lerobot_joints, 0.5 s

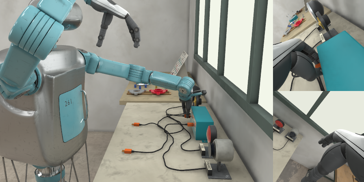R joints 129 38 -61 111 96 -115 74, 376 -158 478, 0 0 -100, 100 0 0, 96, tips 15 -12 123, 21 106 124, 4 106 125. L joints 74 39 -74 63 39 -102 130, 570 452 55, 13 8 -99, 29 -96 -4, 12, tips 9 -35 123, 20 -61 126, 6 -64 126. Torso joints 320. Base. Camera 616 -950 533, -22 95 -24, 97 22 -2
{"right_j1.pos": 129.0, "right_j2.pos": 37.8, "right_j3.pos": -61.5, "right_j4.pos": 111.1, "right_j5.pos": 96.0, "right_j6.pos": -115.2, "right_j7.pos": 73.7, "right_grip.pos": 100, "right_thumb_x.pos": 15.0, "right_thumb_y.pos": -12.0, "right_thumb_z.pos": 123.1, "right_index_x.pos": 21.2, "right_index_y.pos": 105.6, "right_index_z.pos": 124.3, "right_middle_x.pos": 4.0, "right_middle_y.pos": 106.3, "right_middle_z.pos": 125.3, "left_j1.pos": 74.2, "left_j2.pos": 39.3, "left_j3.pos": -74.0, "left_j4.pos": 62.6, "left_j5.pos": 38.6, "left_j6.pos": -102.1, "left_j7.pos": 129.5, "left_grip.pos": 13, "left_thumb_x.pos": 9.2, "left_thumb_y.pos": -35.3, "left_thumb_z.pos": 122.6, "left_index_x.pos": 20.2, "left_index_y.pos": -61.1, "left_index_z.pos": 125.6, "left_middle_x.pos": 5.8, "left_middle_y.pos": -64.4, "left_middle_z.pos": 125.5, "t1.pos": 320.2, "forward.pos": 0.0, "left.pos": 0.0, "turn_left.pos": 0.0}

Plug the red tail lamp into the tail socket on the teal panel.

{"right_j1.pos": 128.7, "right_j2.pos": 37.9, "right_j3.pos": -61.6, "right_j4.pos": 110.8, "right_j5.pos": 95.7, "right_j6.pos": -115.1, "right_j7.pos": 73.3, "right_grip.pos": 100, "right_thumb_x.pos": 15.0, "right_thumb_y.pos": -12.0, "right_thumb_z.pos": 123.1, "right_index_x.pos": 21.2, "right_index_y.pos": 105.6, "right_index_z.pos": 124.3, "right_middle_x.pos": 4.0, "right_middle_y.pos": 106.3, "right_middle_z.pos": 125.3, "left_j1.pos": 75.1, "left_j2.pos": 36.3, "left_j3.pos": -73.8, "left_j4.pos": 57.6, "left_j5.pos": 38.0, "left_j6.pos": -100.6, "left_j7.pos": 129.3, "left_grip.pos": 1, "left_thumb_x.pos": 23.2, "left_thumb_y.pos": -84.3, "left_thumb_z.pos": 88.6, "left_index_x.pos": 19.6, "left_index_y.pos": -22.6, "left_index_z.pos": 103.4, "left_middle_x.pos": 5.0, "left_middle_y.pos": -42.0, "left_middle_z.pos": 114.7, "t1.pos": 320.2, "forward.pos": 0.0, "left.pos": 0.0, "turn_left.pos": 0.0}
